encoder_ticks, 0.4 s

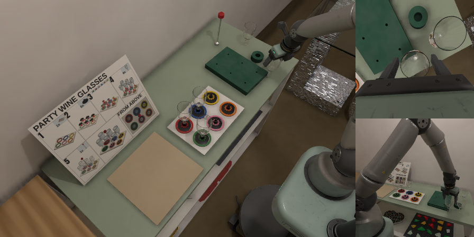R joints 60 32 23 110 -17 25 -2, 453 -349 105, 25 -12 -96, -43 -90 0, 76. Torso joints 509. Camera 232 568 976, 35 -40 -85, -76 -65 -1
2736,2407,2310,3304,1854,2336,2021,76,509

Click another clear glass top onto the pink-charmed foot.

2736,2407,2310,3304,1854,2336,2021,38,509
